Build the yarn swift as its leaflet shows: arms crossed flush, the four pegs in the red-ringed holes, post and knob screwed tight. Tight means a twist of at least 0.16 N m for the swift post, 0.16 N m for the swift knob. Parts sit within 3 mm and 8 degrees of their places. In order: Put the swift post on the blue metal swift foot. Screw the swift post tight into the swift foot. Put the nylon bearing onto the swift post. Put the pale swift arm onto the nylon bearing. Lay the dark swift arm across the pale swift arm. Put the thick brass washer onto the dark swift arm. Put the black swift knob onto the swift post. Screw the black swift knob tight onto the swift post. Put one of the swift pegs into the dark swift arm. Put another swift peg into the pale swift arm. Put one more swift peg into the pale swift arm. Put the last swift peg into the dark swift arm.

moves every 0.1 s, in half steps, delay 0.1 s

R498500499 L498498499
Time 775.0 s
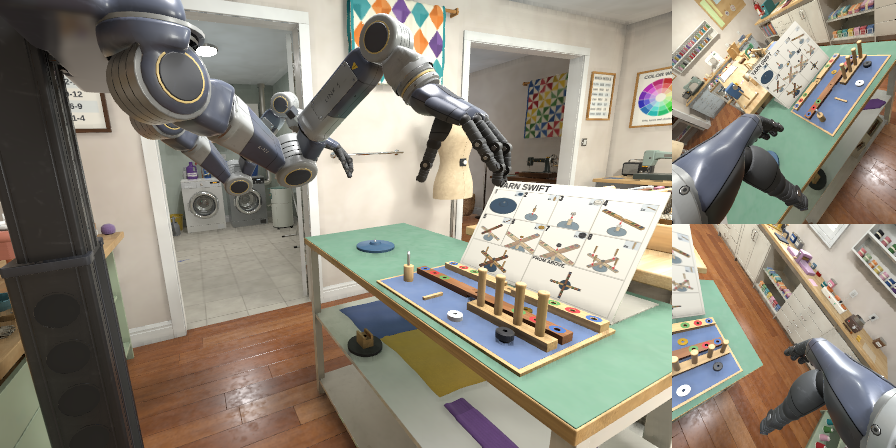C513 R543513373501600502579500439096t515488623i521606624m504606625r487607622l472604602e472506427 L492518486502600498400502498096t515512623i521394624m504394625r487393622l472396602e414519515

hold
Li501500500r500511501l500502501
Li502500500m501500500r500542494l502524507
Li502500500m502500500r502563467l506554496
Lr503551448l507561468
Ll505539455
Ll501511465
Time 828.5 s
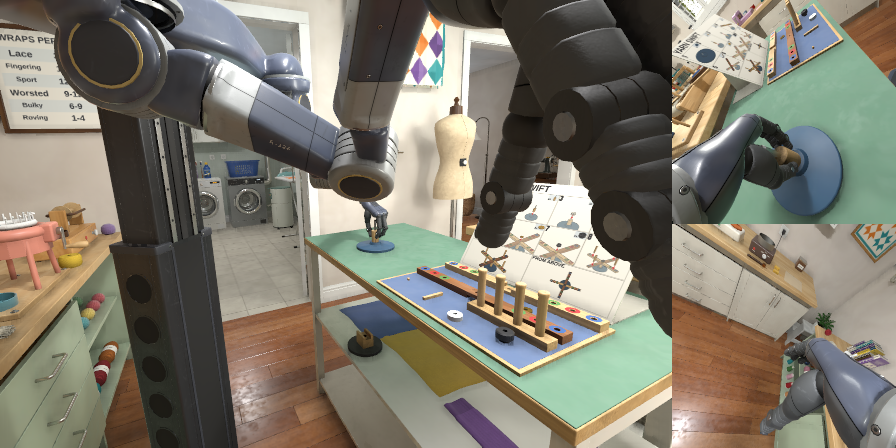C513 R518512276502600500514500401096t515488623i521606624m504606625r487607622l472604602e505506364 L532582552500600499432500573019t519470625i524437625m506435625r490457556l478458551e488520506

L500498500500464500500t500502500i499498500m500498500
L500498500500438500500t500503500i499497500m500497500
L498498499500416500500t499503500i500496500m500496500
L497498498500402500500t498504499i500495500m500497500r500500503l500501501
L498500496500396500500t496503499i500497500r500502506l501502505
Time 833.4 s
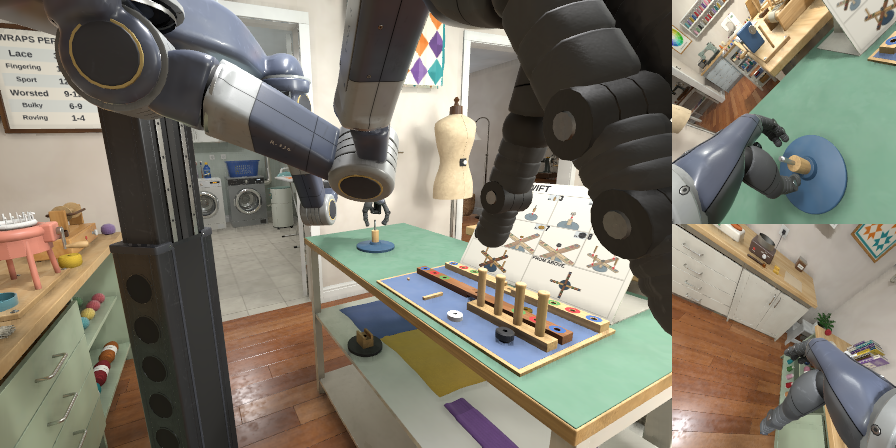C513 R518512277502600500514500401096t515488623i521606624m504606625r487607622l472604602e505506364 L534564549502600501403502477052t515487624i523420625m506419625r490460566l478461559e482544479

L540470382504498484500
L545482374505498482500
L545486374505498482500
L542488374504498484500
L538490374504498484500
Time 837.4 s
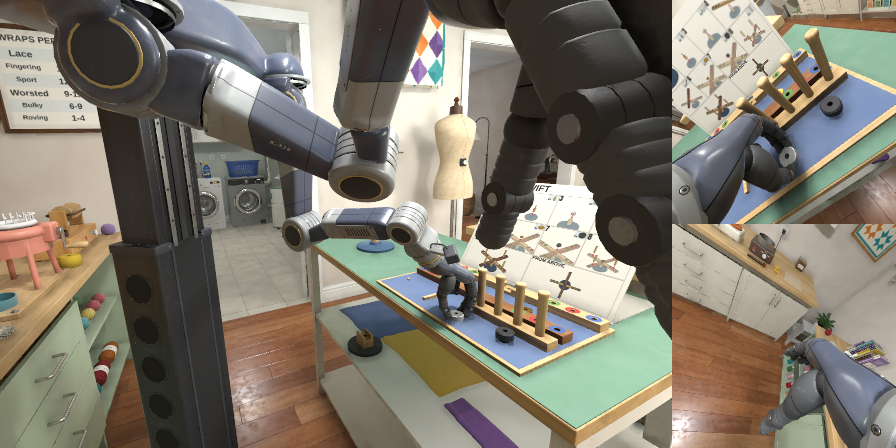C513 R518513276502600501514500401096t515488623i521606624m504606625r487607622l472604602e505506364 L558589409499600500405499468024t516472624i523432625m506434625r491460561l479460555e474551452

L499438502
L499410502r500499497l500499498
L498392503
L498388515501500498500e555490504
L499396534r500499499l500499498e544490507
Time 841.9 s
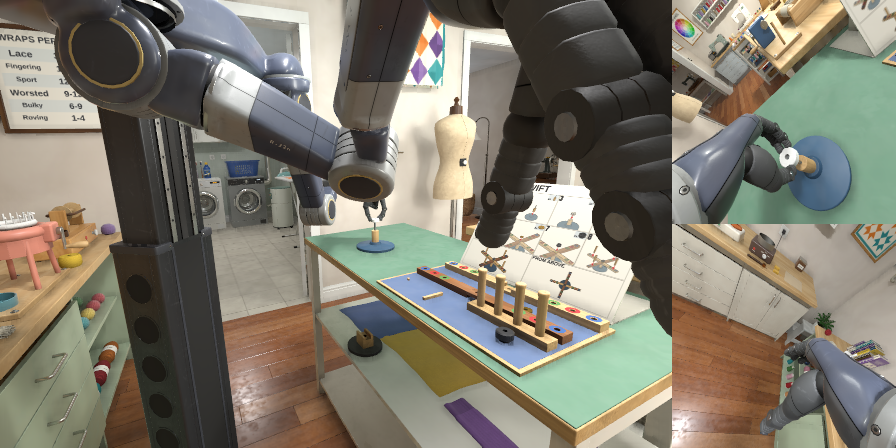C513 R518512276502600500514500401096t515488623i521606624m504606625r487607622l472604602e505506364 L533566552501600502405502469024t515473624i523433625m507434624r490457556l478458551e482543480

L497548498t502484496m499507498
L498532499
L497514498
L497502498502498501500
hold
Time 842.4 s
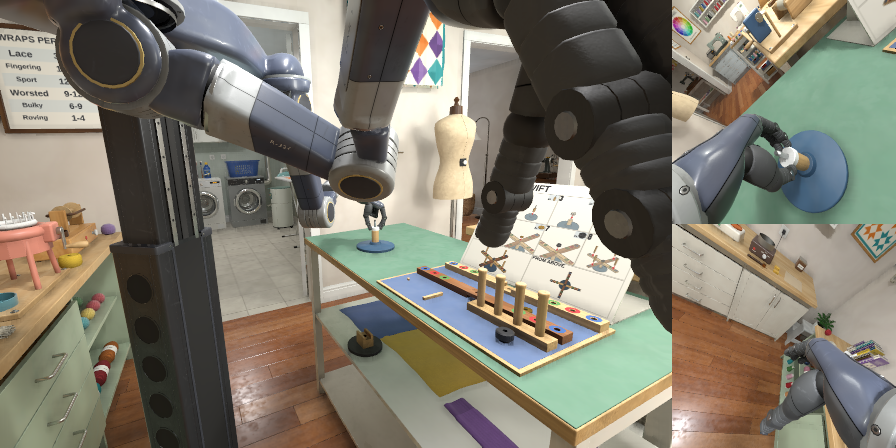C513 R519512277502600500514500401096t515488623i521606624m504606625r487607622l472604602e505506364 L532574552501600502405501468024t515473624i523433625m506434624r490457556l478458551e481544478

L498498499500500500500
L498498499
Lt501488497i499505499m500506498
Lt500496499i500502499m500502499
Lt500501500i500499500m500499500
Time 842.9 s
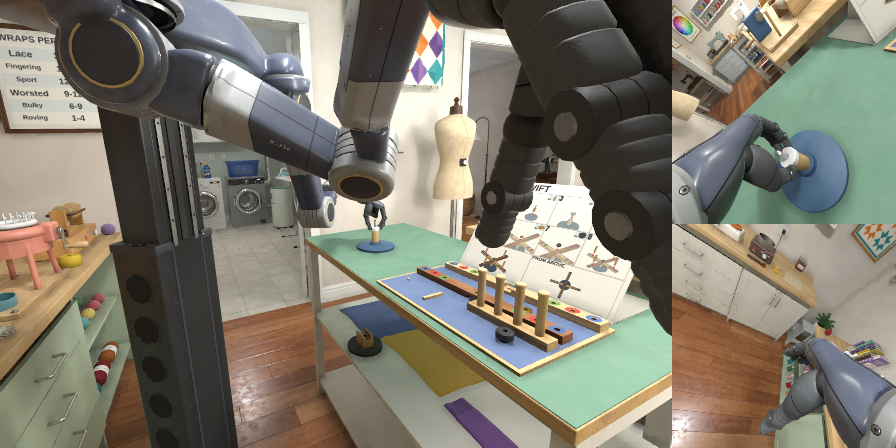C513 R519512277502600500514500401096t515488623i521606624m504606625r487607622l472604602e505506364 L533574552500600502405501468025t516473624i523432625m506434624r490457556l478458551e481544478

Lt500502500i500498500m500498500
Lt500503500i500497500m500497500
Lt500504500i500496500m500496500
Lt500512500i500489500m500488500r500502504l500502504
Li500491500m500489501r500501504l500501503
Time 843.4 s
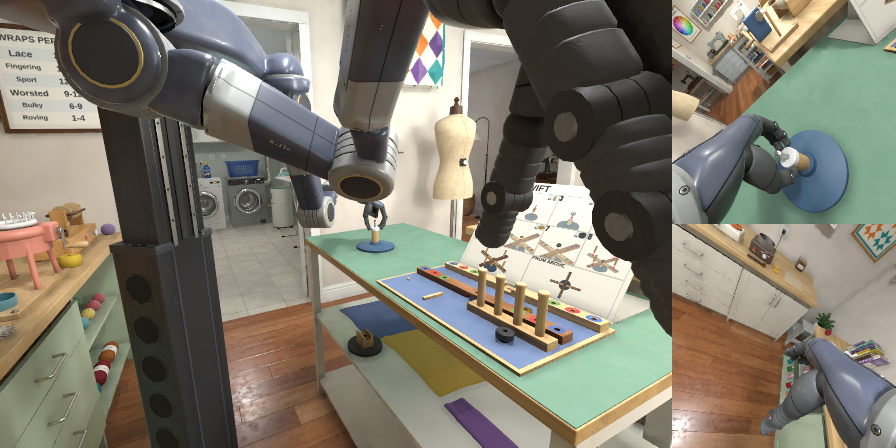C513 R518512276502600500514500401096t515488623i521606624m504606625r487607622l472604602e505506364 L533574552500600502405501468037t515479624i523426625m506427624r490458556l478459551e481544478

Lr500502507l501502506
Li500498500l501501503
Lr500500504l500500502
Lr500500502l500500502
Lr500500502
Lr500500502
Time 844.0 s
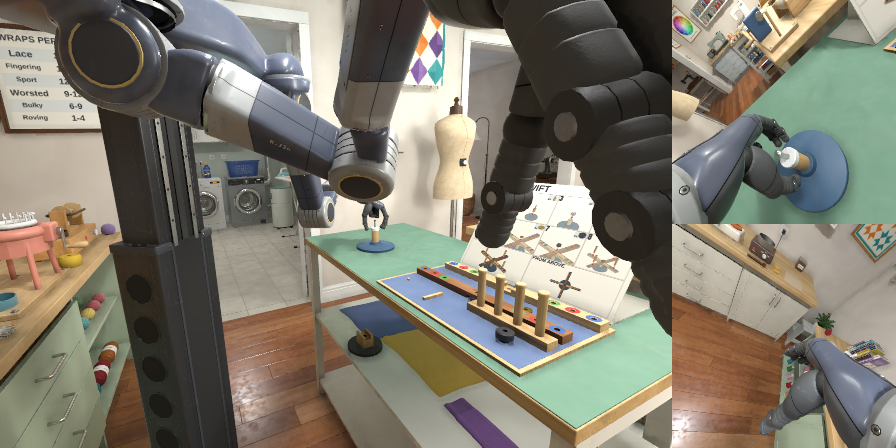C513 R518512276502600500514500401096t515488623i521606624m504606625r487607622l472604602e505506364 L533574552500600502405501468052t515487624i523420625m506420625r490460564l478461558e481544478

L498492499l501500502
L499468497r500500501
L503442490
L518436464503500495500
L538444434504498489500
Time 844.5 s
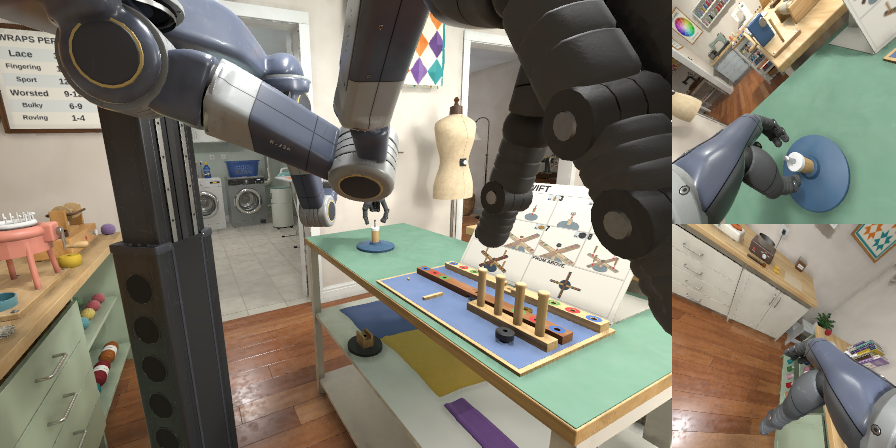C513 R518512277502600500514500401096t515488623i521606624m504606625r487607622l472604602e505506364 L535564549502600503405503468052t515487624i523420625m506420625r490460566l479461560e482544478

L554466406506498485500
L563486391508498482500
L568496385509498480500
L568498385507496479500
L567502387506496481500
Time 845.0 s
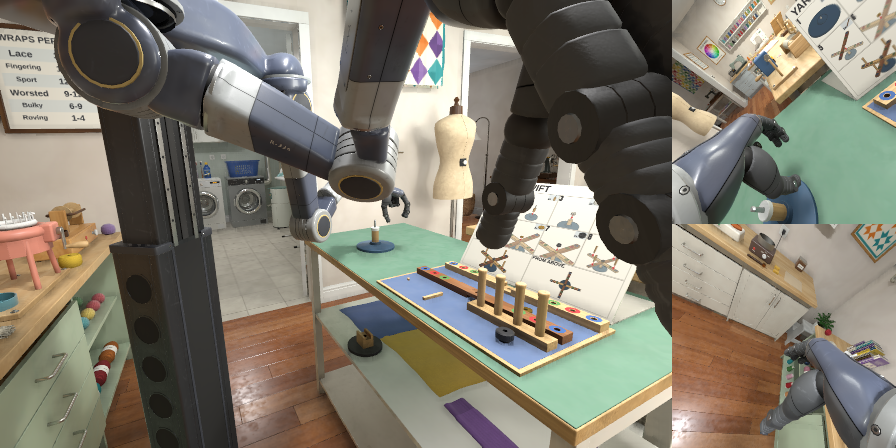C513 R519513276502600500514500401096t515488623i521606624m504606625r487607622l472604602e505506364 L553560521518598511408521466052t515487624i523420625m506420625r490460566l479461560e475551458

L566504386508498482500
L568506385504498489500
L570508386499498497500
L572512387493498508500
L571516389490496513500
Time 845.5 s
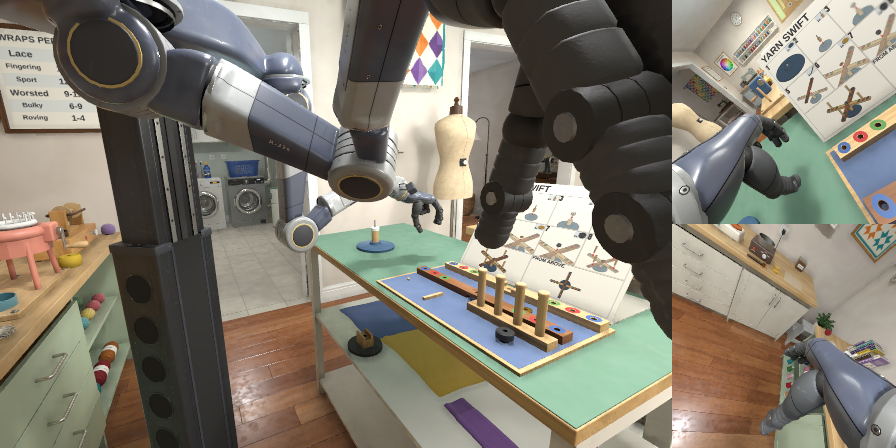C513 R518513276502600500514500401096t515488623i521606624m504606625r487607622l472604602e505506364 L573562490523596512410526465052t515487624i523420625m506420625r490460566l479461560e470551451

L571518389491496516500e562492533
L569518388490498517500
L568518389490496517500
L568522389490496517500
L564530396489498515500
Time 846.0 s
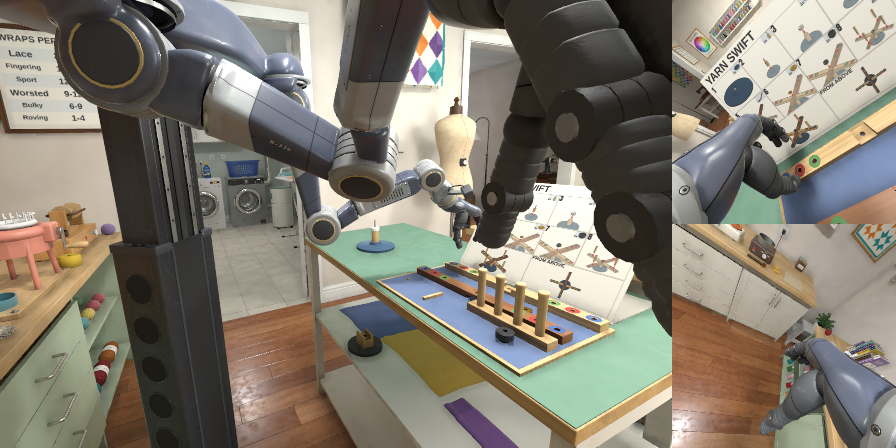C513 R518513276502600500514500401096t515488623i521606624m504606625r487607622l472604602e505506364 L592568460507600505409508460052t515487624i523420625m506420625r490460566l479461560e491547457

L556538410490498513500
L534550441493498508500
L512556475
L500538496
hold
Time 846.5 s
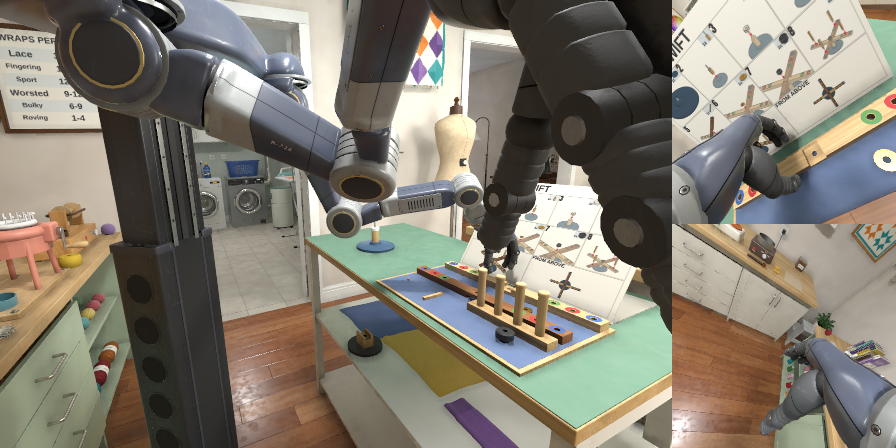C513 R518513276502600500514500401096t515488623i521606624m504606625r487607622l472604602e505506364 L600580446500600500409500459052t515487624i523420625m506420625r490460566l479461560e500544455

hold
hold
L500520500502500501500t500495500i500504500m500504500
L501540498t500488500i500512500m500512500
L499542497t500488500m500512500
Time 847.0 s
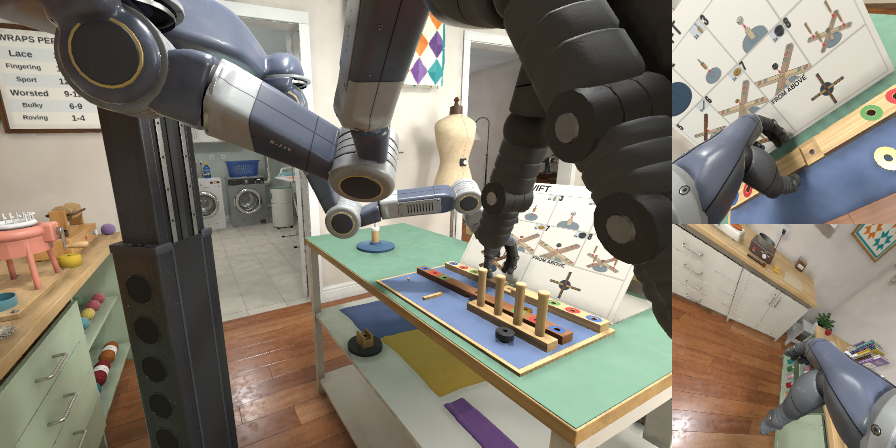C513 R518513276502600500514500401096t515488623i521606624m504606625r487607622l472604602e505506364 L601585446500600501409500459043t515483624i523424625m506424625r490460566l479461560e500544455

L498532499t500489500i500512500m500512500
L497516501t500492500i500504500m500505500
Lt500497499i500501500m500502499
Lt501485496i499506498m500507497r500500498l500500498
L497502501t502474491i498513496m500513494r500500497
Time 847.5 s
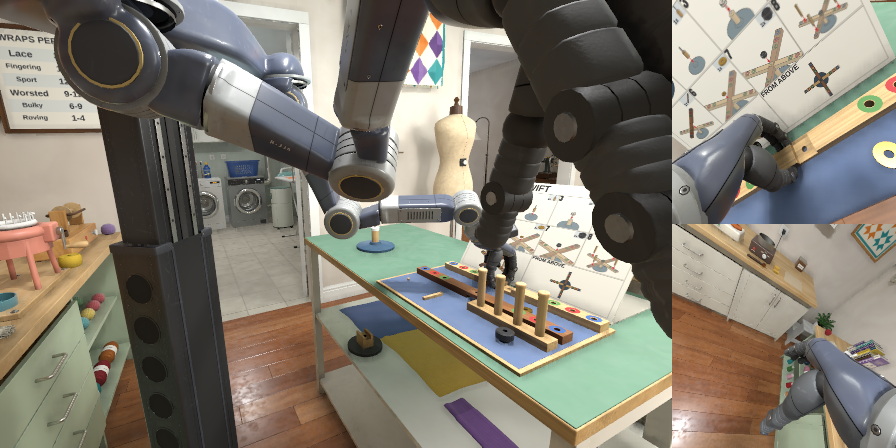C513 R518513276502600500514500401096t515488623i521606624m504606625r487607622l472604602e505506364 L601589446500600501409500459028t515475624i524432625m506432625r490460566l479461559e500544454

Lt503471489i498515495m500515493l501500497
Lt503469489i498517495m499517494r500500497
L497494501t503470489r500500497l501500498
L496472502l500500498
L496444507i498515496r500500497l500500498
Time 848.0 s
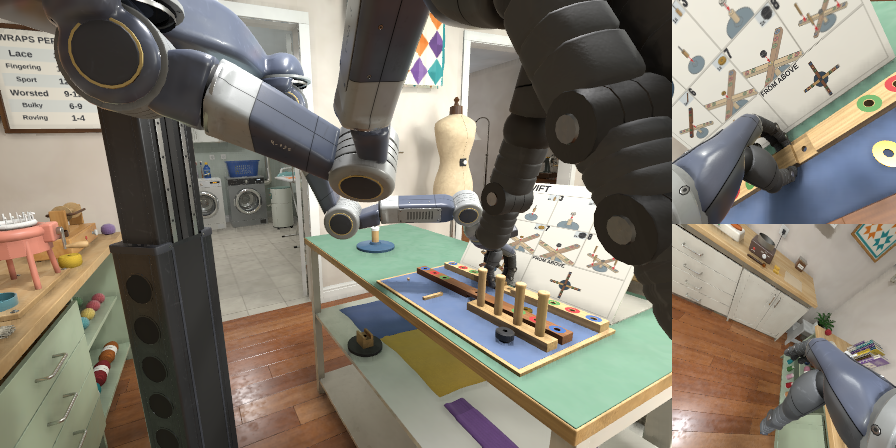C513 R519513276502600500514500401096t515488623i521606624m504606625r487607622l472604602e505506364 L600588446500600501409500459026t515474624i523433625m506433625r490460561l479461555e500544454

L482422527500500496500t503472490i499514496m500514494l500500498
L464418551502502492500t502474491i499513496m500513495r500499497l500499498
L445436579504502489500t502476492m500512495r500499497l500499498
L434456598505500487500t501477493i499512497l500499498
L429468607505500487500t501478493i499511497m499511496r500499498
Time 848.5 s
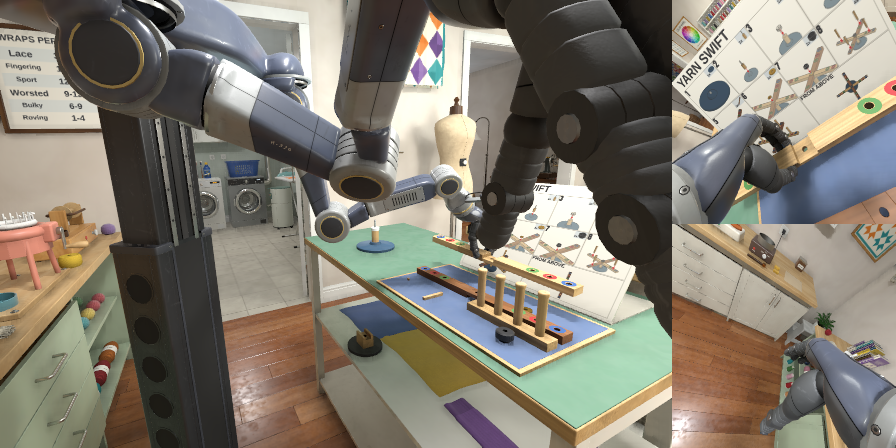C513 R518513276502600500514500401096t515488623i521606624m504606625r487607622l472604602e505506364 L590570462508600503409509459026t516475624i524433625m506433625r490459557l479459552e488548456

L431470608506500485500l500499499
L432470606506500485500r499499499
L430472605508500486500
L429474607508500486500
L429476607505500487500
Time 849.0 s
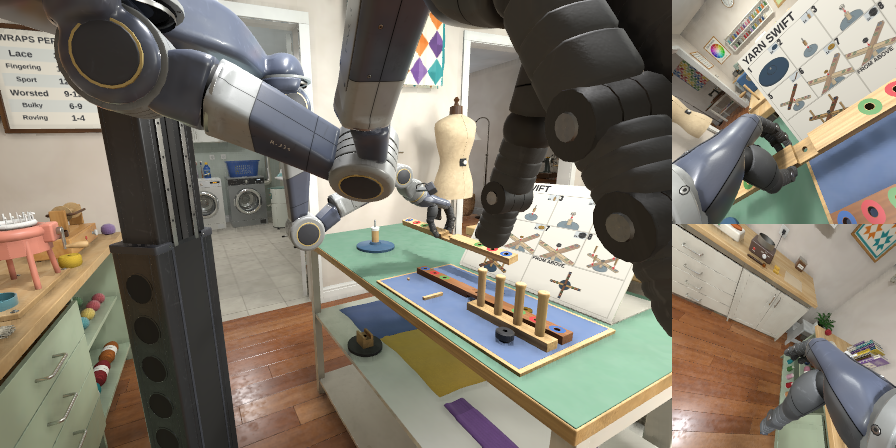C513 R518513276502600500514500401096t515488623i521606624m504606625r487607622l472604602e505506364 L572563492521597510411523461026t515475624i524433626m506433625r490458556l478459551e471551452

L429478607
L431480608497500501500
L432482611493502508500
L434484612493502512500e538490563
L434486612492500514500
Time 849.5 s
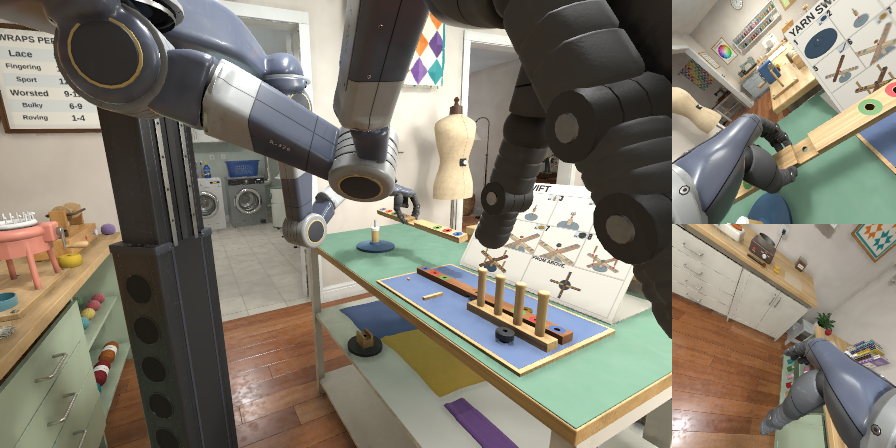C513 R519513276502600501514500401096t515488623i521606624m504606625r487607622l472604602e505506364 L554558522520598507410521461026t515475624i524433626m506433625r490458556l478459551e476550459

L430488610491500516500
L431490608489502515500
L433490609491500516500
L436492604492500514500
L442498593493500512500
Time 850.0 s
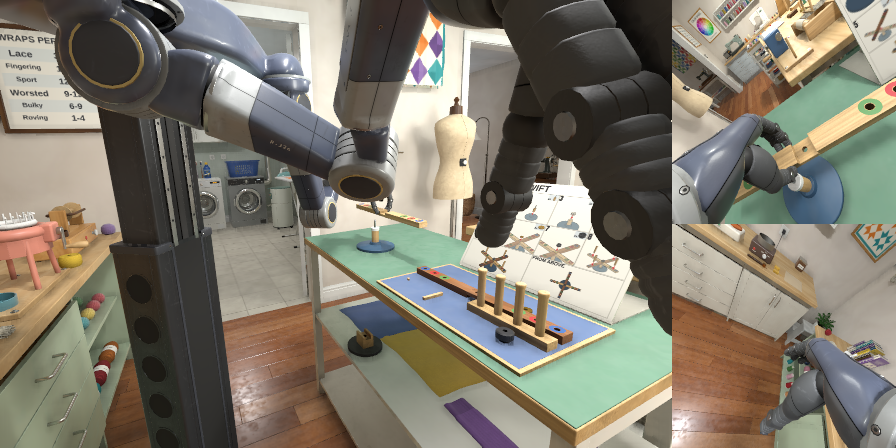C513 R518512277502600500514500401096t515488623i521606624m504606625r487607622l472604602e505506364 L535556551506600498408505460026t515475624i524433626m506433625r490458556l478459551e483542482

L461514560495500509500
L482528524
L494522503
Lt502477493i498512496r500499500
hold
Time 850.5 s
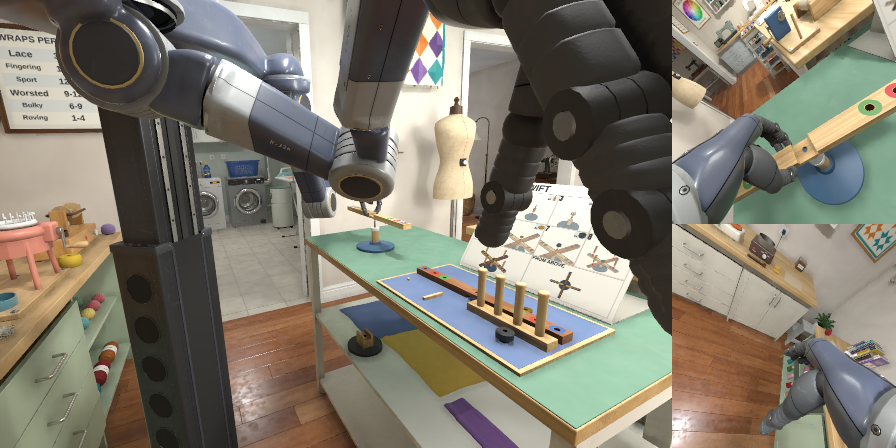C513 R519513276502600500514500401096t515488623i521606624m504606625r487607622l472604602e506506364 L530561560502600495408500460026t515475624i524433626m506433625r490458556l478459551e483539487

hold
L498500499
Lt502476492m500512495
L498502496501502498500
L498504496
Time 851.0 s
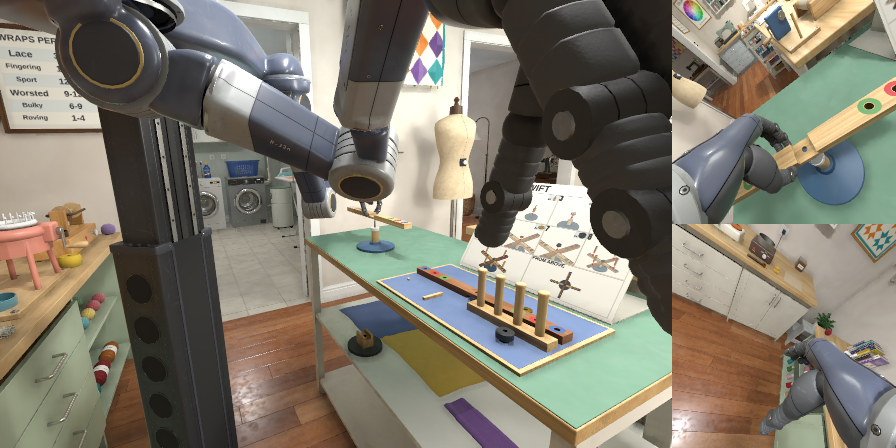C513 R518512277502600500514500401096t515488623i521606624m504606625r487607622l472604602e505506364 L530562560503600496408501461026t515475624i523433625m506433625r490457556l478459551e482539487

L497506498
L498506499t502474492i499513496
L498506499
L498506499
L497504498
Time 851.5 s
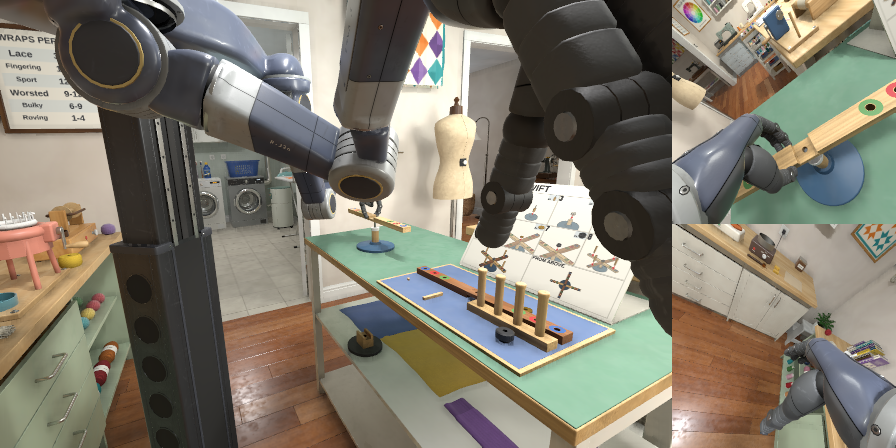C513 R518512277502600500514500401096t515488623i521606624m504606625r487607622l472604602e505506364 L530564560503600496408501461026t515475624i524434625m506433625r490457556l478459551e482540486

L497500498
hold
hold
Lt503475492i498512496m500512496
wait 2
L498496496
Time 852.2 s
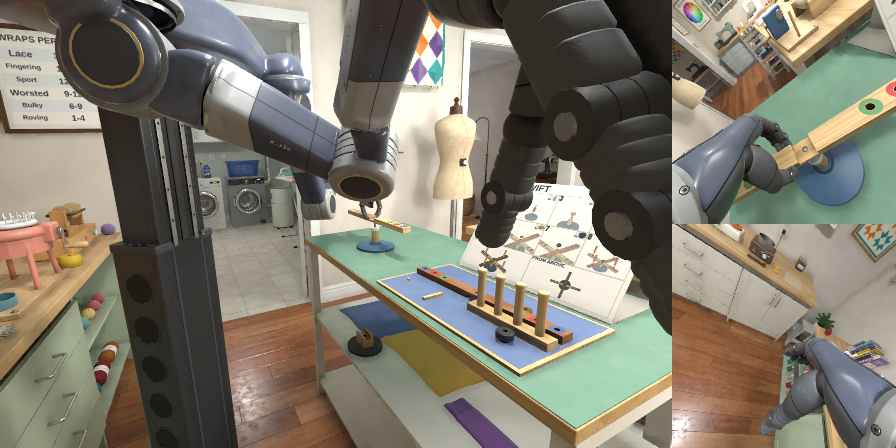C513 R519512277502600500514500401096t515488623i521606624m504606625r487607622l472604602e505506364 L530565560503600496408501461026t516475624i524434625m507433625r490457556l478459551e482540486

hold
L498496499
hold
L498498499
L497510498
L498522499499498502500
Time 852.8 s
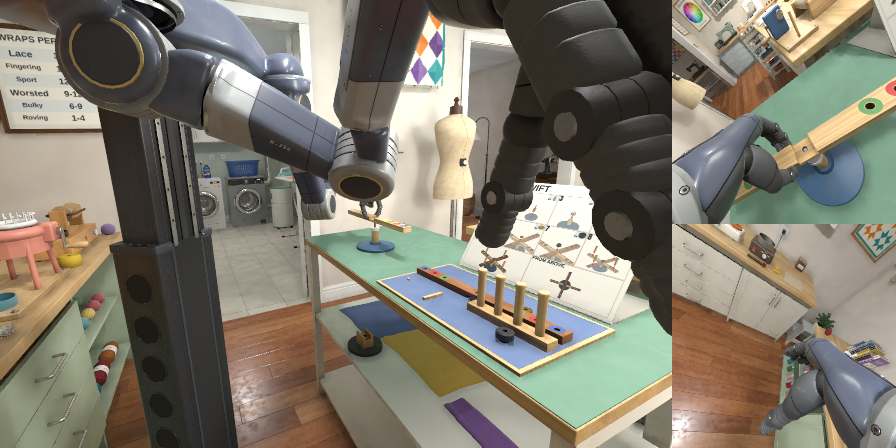C513 R518512276502600500514500401096t515488623i521606624m504606625r487607622l472604602e505506364 L530565560503600496408501461026t516475624i524433625m507434625r490457556l478459551e482540486

L498526499
L498520499
L496510500
hold
L498498499
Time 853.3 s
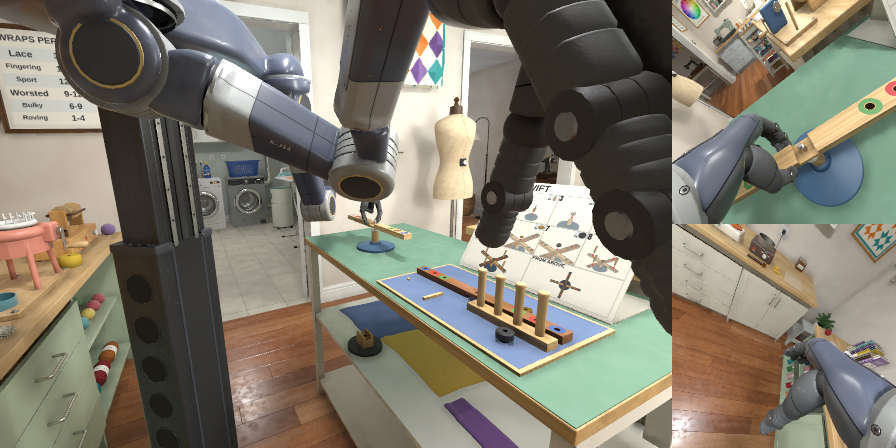C513 R519512276502600500514500401096t515488623i521606624m504606625r487607622l472604602e505506364 L530570560502600496408500460026t516475624i524433625m507434625r490457556l478459551e482541485

hold
Lt502481495i499509498m499509497
Lt500493499i500503499m500503499
Lt500501500i500499500m500499500
Lt500502500i500498500m500498500
Lt500503500i500497500m500497500
Lt500504500i500496500m500496500
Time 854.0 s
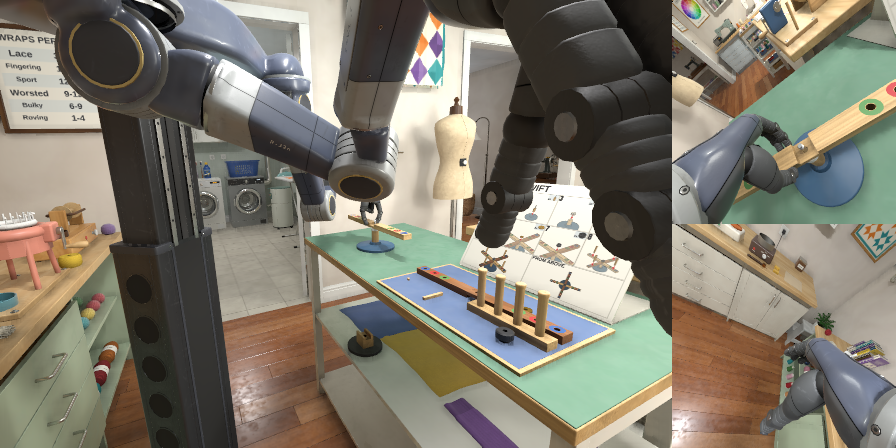C513 R518513276502600500514500401096t515488623i521606624m504606625r487607622l472604602e505506364 L530570560502600496408500460031t516477624i524431625m507431625r490457556l478459551e482541485

Lt500510500i500489500m500488500r500501502l500501501
Lr500502506l501502505
Lt499506500i500493500r500501504l500501504
Ll500501503
Lm499500500r500500502l500500502
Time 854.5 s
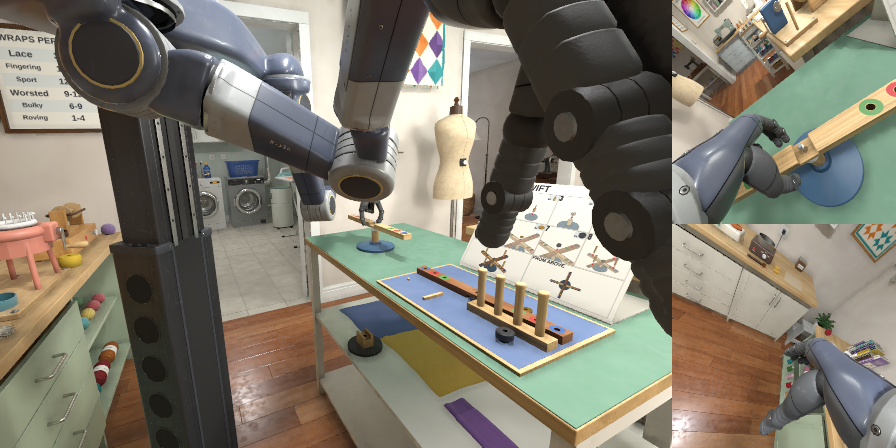C513 R518513276502600500514500401096t515488623i521606624m504606625r487607622l472604602e505506364 L530570560502600496408500460052t515487625i524420625m507419625r490459561l478460555e482541485

hold
Lr500500502l501500502
Lr500500502
L497492498r500500502l500500502
L499470495r500500502l500500502
L503448488501500498500
L513446452506500494500r500501501
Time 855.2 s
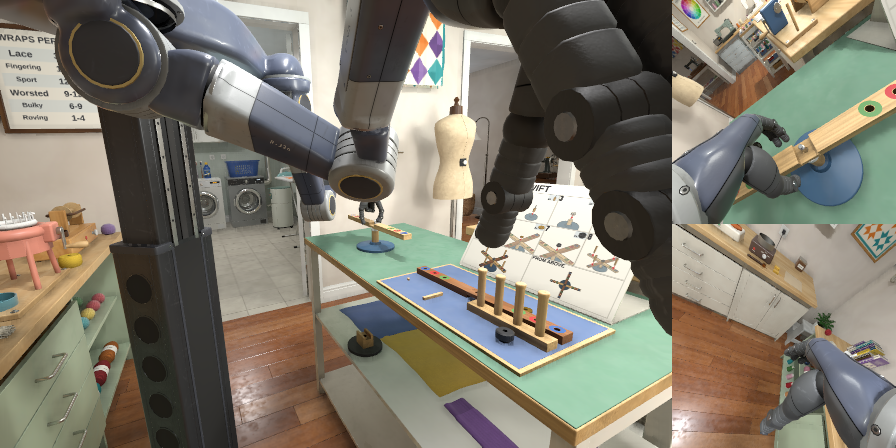C513 R518512277502600500514500401096t515488623i521606624m504606625r487607622l472604602e505506364 L530566559502600496408500460053t515488625i524420625m506420625r490459565l478461559e482540485

L525460413509498489500r500501501
L534480384512498486500
L540492371514500483500
L540498366514500483500
L541500369514500483500
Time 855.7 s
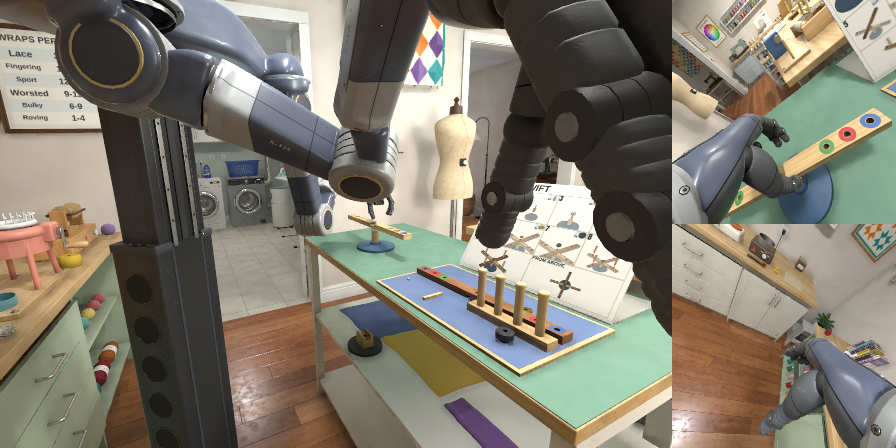C513 R519513276502600500514500401096t515488623i521606624m504606625r487607622l472604602e505506364 L540559533514599507410516460053t515488625i524420625m506420626r490460566l478461559e475550459

L541504372513500482500
L541506372511500485500
L544508371505500496500
L546510372497500505500
L548514376491500511500
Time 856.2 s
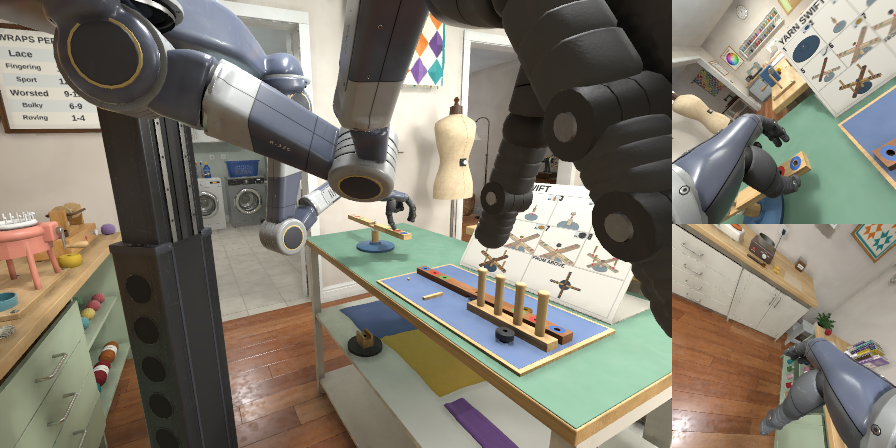C513 R518513276502600500514500401096t515488623i521606624m504606625r487607622l472604602e505506364 L552561498523596516412527462053t515488625i524420625m506420626r490460566l478461559e459551442

L549516378490500513500
L549520378489500515500
L547520377489500515500
L547520377489500515500
L548522380489500515500e576496544
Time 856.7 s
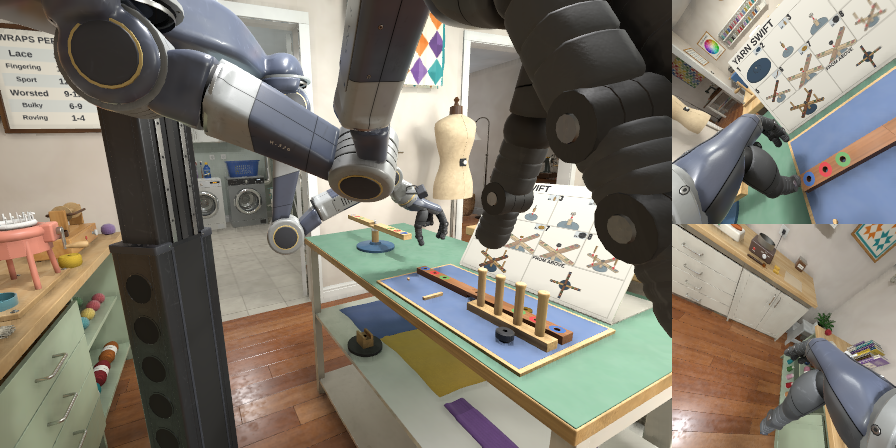C513 R518513276502600500514500401096t515488623i521606624m504606625r487607622l472604602e505506364 L566566464510599507409512460053t515488625i524420625m506420626r490460566l478461559e467552451

L546528388490500513500e582492538
L539538405491498511500
L523552435493500508500
L509556473496500502500
L500538493
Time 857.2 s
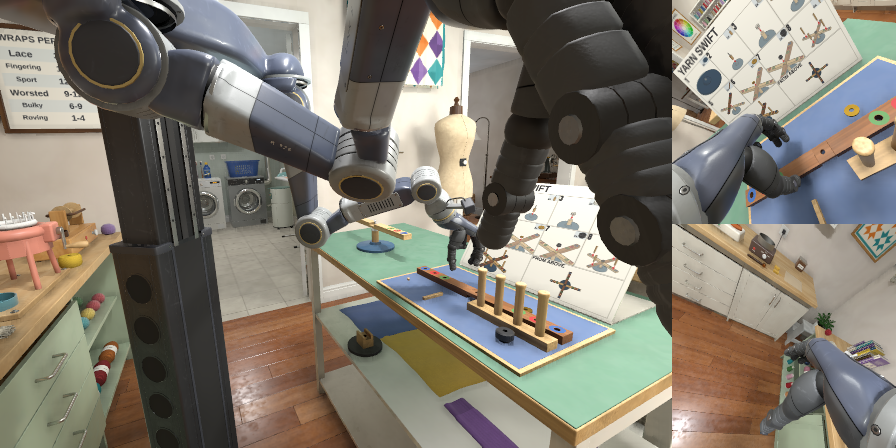C513 R519513276502600500514500401096t515488623i521606624m504606625r487607622l472604602e505506364 L576577439500600501409500459053t515488625i524420625m506420626r490460566l478461559e481550456

hold
hold
hold
hold
hold
hold
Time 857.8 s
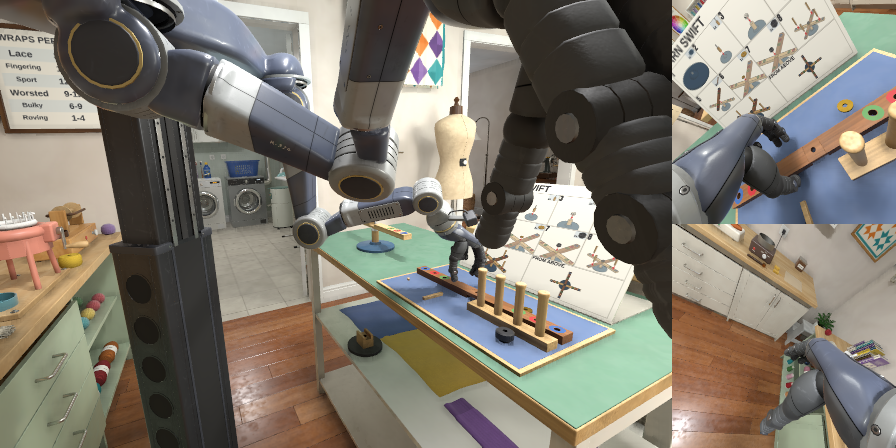C513 R518513276502600500514500401096t515488623i521606624m504606625r487607622l472604602e505506364 L576580439500600500409500459053t515488625i524420625m506420626r490460566l478461559e480550455

L499498502
hold
L499500502
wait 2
L497520501t500491500i500509500m500509500
L500540500t500488500i500512500m500512500
L500542500t500488500i500512500m500512500
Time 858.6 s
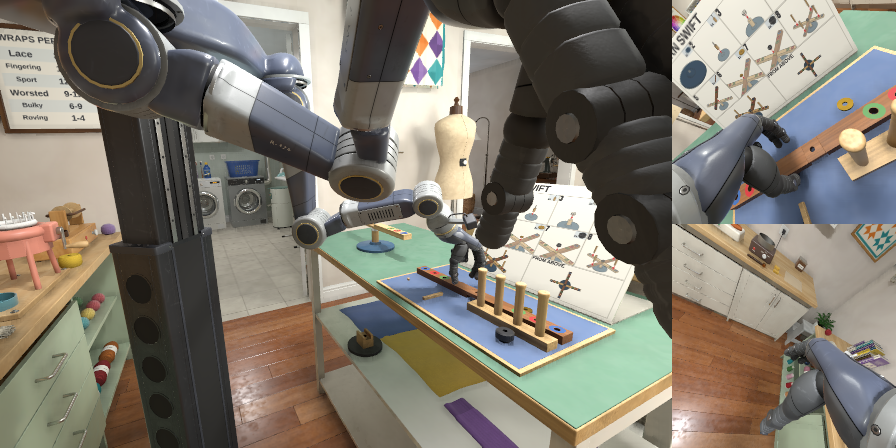C513 R518513276502600500514500401096t515488623i521606624m504606625r487607622l472604602e505506364 L576585439500600500409500459039t515481625i524427626m506427626r490460566l478461559e479550455

L498534499t500489500i500506500m500506500
L497520501t500496500i500506500m500506500
Lt501495498i499504499m500504498
L497500501t502483495i498510497m500509496r500500497l501500498
Lt503472490i498514495m500513494
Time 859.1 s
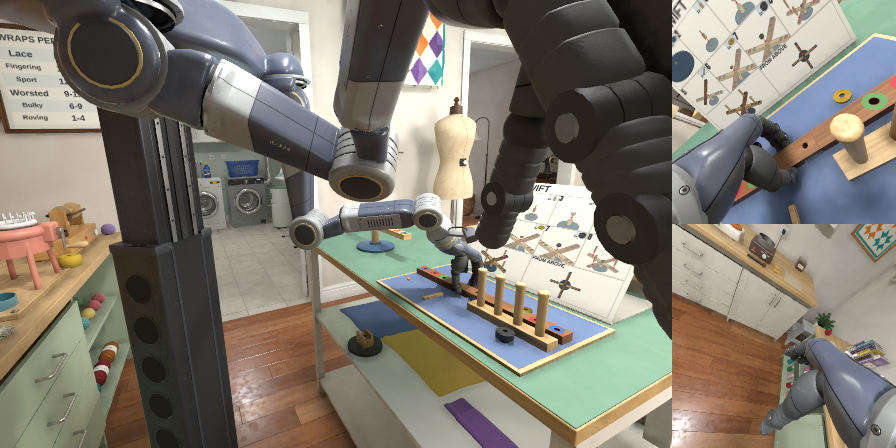C513 R518513276502600500514500401096t515488623i521606624m504606625r487607622l472604602e505506364 L576589439500600500409500459027t515476624i524433625m506433625r490460565l478461559e478551455

Lt503471490r500500497l501500497
Lt503470489i498514495m499514494r500500497
L497494501t503470489i498515495l501500498
L499470502r500500497l501500498
L496442507500498500500t503472490m500513495l500500498
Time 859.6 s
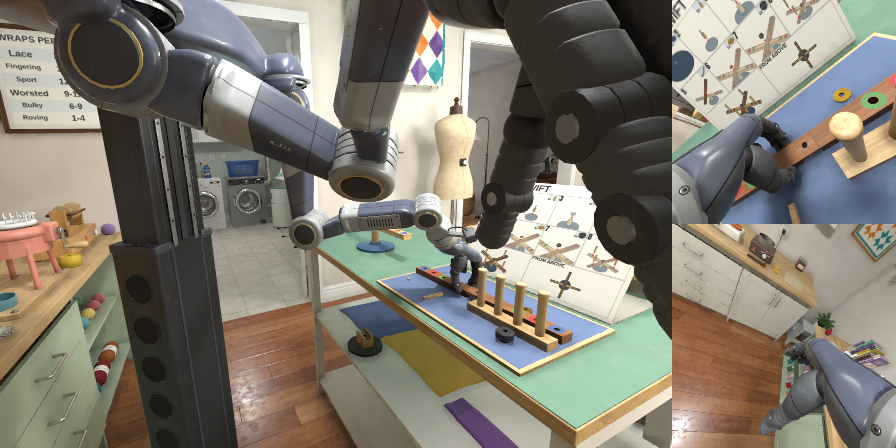C513 R518513276502600500514500401096t515488623i521606624m504606625r487607622l472604602e505506364 L576587439500600500409500459026t515474624i524433625m506433625r490460561l479460555e478551455

L487424531504488498500t503473490i498514496r500499497l500500498
L473422558506478494500t503474491i498513496m500512495l500500498
L461438588508468491500t502475492m499512496r500499498l500499498
L453458609510460490500t502476492m499511496r500499498l500499498
L451468617513456489500
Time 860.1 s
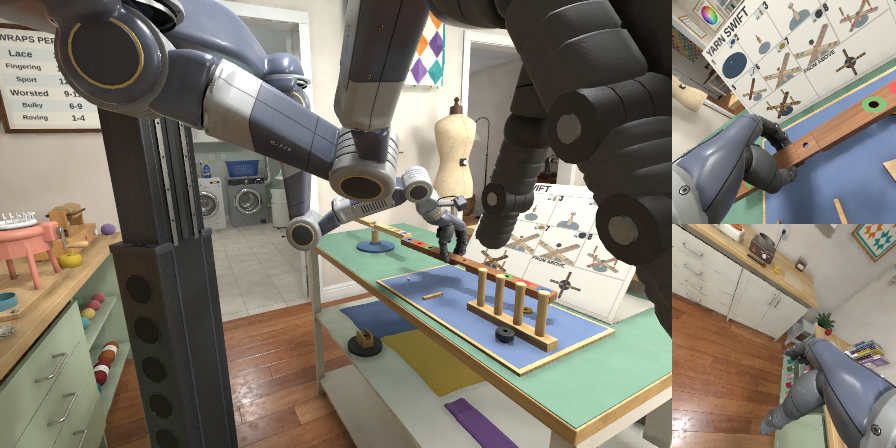C513 R518513276502600500514500401096t515488623i521606624m504606625r487607622l472604602e505506364 L569570458506600507421509439026t515474624i524433625m506433625r490459557l478460552e473551453

L453470618514456487500
L451470617513456489500i499512496r499499499l500499499
L451470617513456489500
L449474616514458487500
L445478616511456488500
